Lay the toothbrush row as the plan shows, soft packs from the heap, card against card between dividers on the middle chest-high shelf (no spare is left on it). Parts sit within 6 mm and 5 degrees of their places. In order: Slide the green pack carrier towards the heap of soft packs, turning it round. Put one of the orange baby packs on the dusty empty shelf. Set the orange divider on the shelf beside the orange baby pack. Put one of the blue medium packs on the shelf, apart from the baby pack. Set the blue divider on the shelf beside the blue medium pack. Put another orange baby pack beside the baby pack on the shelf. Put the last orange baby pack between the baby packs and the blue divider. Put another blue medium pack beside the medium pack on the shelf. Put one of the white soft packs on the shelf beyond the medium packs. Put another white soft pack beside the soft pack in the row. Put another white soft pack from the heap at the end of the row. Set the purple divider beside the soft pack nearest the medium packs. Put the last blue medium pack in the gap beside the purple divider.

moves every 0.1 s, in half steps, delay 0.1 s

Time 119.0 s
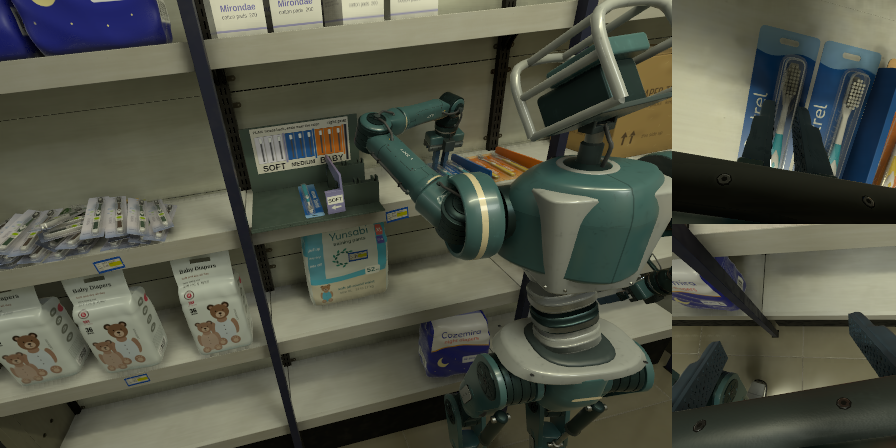C529 R698704467474577559592500540110e697638365 L574610532495597526598500519017e516560473

L504500502
L500500502500500500509
hold
L500500500
hold
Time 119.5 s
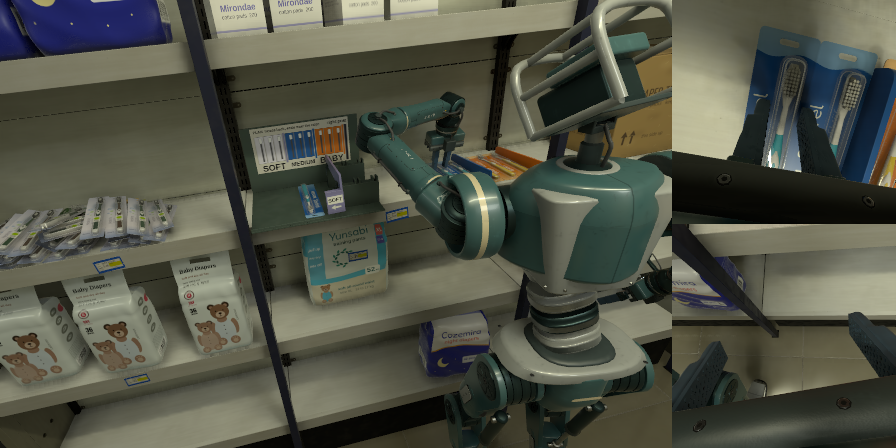C529 R698704467474577559592500540110e697638365 L575610532495597526598500519026e517560474

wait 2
L496478496
L487454493500500500508
L462448480506500499500
L436458465510502501500
L419464457512502503500
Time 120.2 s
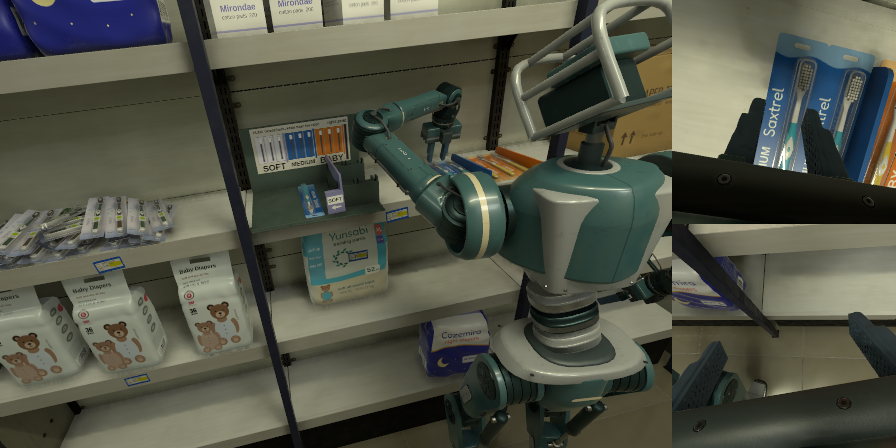C529 R698704467474577559592500540110e697638365 L569601529495596529598500519034e514558470

L414468453512502503500
L414470453512502503500
L412470453512502503500
L413472455510502501500e441524420
L412472453510502501500
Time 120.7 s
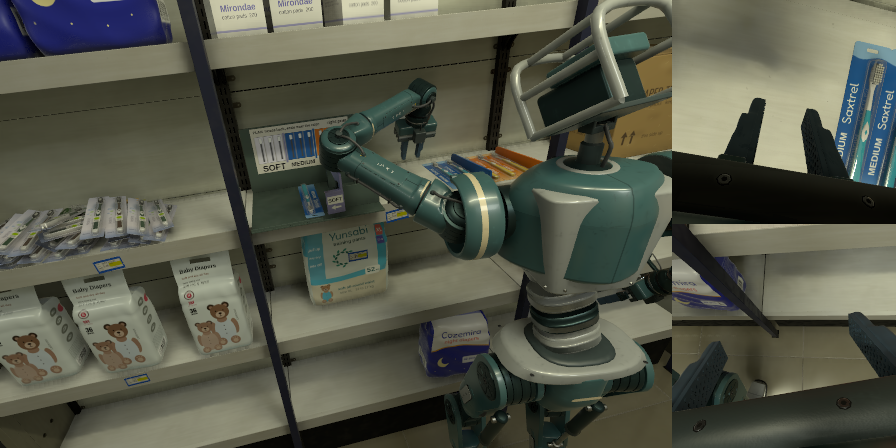C529 R698704467474577559592500540110e697638365 L545593517494591540599499517034e494561451

L414472453512502503500
L414470455512502503500
L414472455512502503500
L414472455512502503500
L412470453512502503500
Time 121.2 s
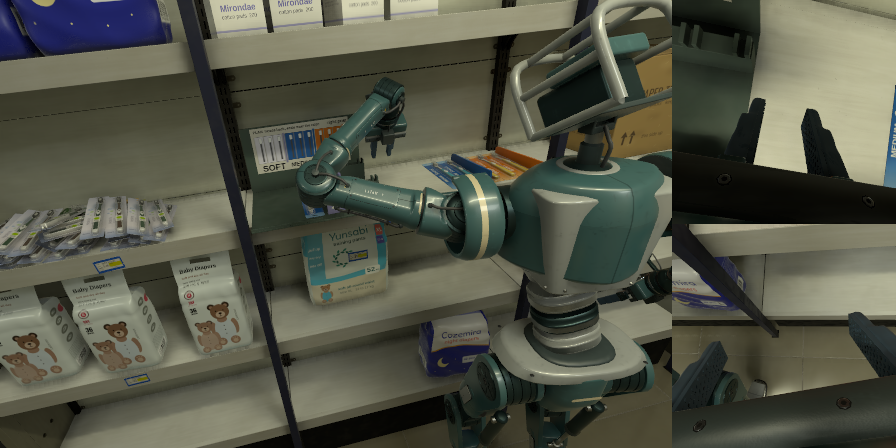C529 R698704467474577559592500540110e697638365 L521585504494586551599499514034e481573430

L414472453512502503500
L414476453512502503500
L412478453512502503500
L410482452512502503500
L412488451512502503500
